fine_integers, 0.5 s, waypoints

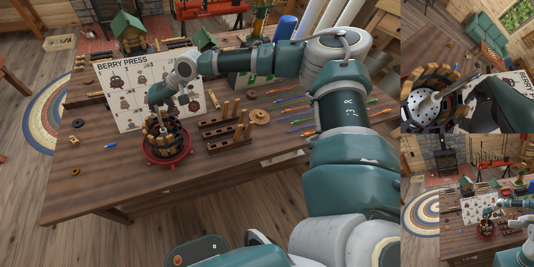R 575 -15 169, 13 1 -99, 24 97 4, 14, tips 16 27 124, 15 67 125, 7 45 64, -10 42 57, -22 42 52. Base. Camera 124 -25 632, 55 -17 -82, -29 -96 0
57475,-1501,16894,3666,29911,317,1385,1555,2722,12395,1512,6707,12538,656,4507,6413,-994,4158,5719,-2207,4151,5179,0,0,0

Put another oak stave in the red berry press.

57608,-5654,20910,7544,29377,305,1207,1568,2832,12393,1512,6612,12538,663,4350,7255,-989,4019,6380,-2129,3918,5817,-3,11,0
